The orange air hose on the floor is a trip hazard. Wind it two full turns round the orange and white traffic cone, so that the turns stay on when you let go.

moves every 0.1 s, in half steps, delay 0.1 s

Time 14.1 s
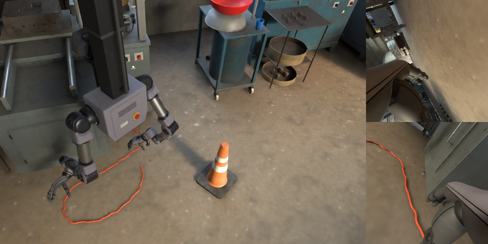C546 R432946594496600492400496500096t515488623i526605624m505606625r484606622l460602603e495839566 L321919480525533409597486521096t515512623i526395624m505394625r484394622l460398603e380849481

R554526403470480484500
R542516427477484487500
R531510451482488490500
R516504477
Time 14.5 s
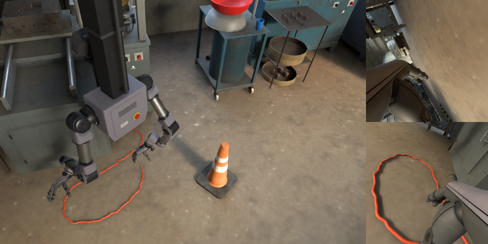C546 R442950576508596474401505487096t515488623i526605624m505606625r484606622l460602603e496838565 L321919480525533409597486521096t515512623i526395624m505394625r484394622l460398603e380849481

R503502495497498498500
hold
hold
hold
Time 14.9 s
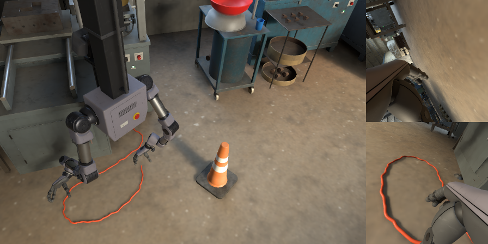C546 R443950575509596473401505486096t515488623i526605624m505606625r484606622l460602603e496838566 L321919480525533409597486521096t515512623i526395624m505394625r484394622l460398603e380849481

Rt504509501i500502499m500512497r499513495l499505497
Rt503514502i499493502m500514496l499504497
Rt502519502i499490503m500514496r499513494l499504497
Rt501521500i499494501m500513494r499513493l499504497
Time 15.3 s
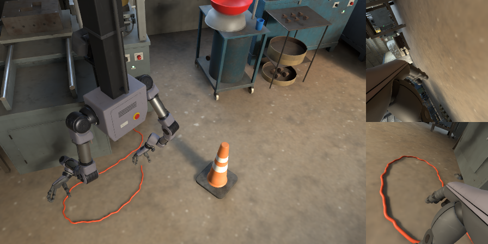C546 R443950575509596473401505486092t518502625i525597627m505620622r483620617l459606600e496838566 L321919480525533409597486521096t515512623i526395624m505394625r484394622l460398603e380849481

Rm500513493r499512492l499506495
Rt501509499m500513493r499512492l499506495
Ri500504499r499511491l499506494
Rm500506497r499508493l498507493
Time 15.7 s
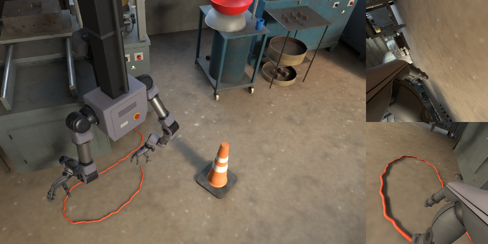C546 R443950575509596473401505486082t519518625i525592628m505636614r481636606l458613594e496838566 L321919480525533409597486521096t515512623i526395624m505394625r484394622l460398603e380849481

Rm500505498r499506495l498507493
Rm500504498
Rm500504498r500501499
Rm500504497
Rt500501500m500504498
